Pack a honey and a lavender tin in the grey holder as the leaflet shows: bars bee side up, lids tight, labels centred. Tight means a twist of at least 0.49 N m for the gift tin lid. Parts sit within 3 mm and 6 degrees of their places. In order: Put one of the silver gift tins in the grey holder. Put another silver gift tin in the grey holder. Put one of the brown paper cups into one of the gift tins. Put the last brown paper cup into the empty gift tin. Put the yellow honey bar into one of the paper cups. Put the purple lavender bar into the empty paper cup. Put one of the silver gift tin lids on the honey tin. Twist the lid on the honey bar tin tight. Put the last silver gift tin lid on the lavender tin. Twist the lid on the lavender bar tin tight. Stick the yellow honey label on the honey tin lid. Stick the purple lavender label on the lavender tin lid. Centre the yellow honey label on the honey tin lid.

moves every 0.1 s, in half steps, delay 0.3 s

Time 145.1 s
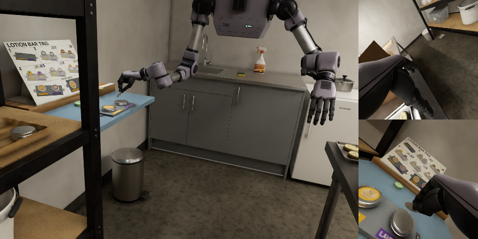C519 R430583591454588511414453520000t515539625i521549625m505549624r488543556l472540551e517555650 L630570488500600500543500590096t515512623i526395624m505394625r484394622l460398603e678538580

R503514500494500468500
R502512499493500464500
R499512498492500462500
R496512498490500464500
R494512500490500464500
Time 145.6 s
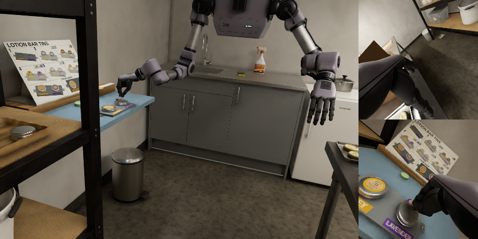C519 R430588591474596506406474523000t515539624i521549625m505548624r488543556l472540551e513555650 L630570488500600500543500590096t515512623i526395624m505394625r484394622l460398603e678538580

R496510501493500470500
R496506501496500477500
R498502501498500488500
R500500500499500496500
hold
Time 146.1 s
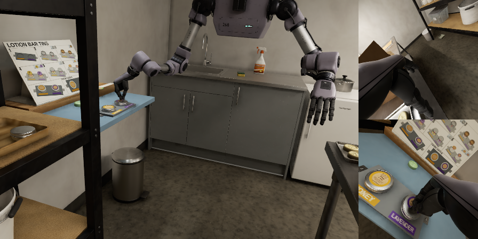C519 R430592591505600499403505523000t515539624i521549625m505548624r488543556l472540551e503552651 L630570488500600500543500590096t515512623i526395624m505394625r484394622l460398603e678538580

hold
hold
R498502501
hold
R500504500
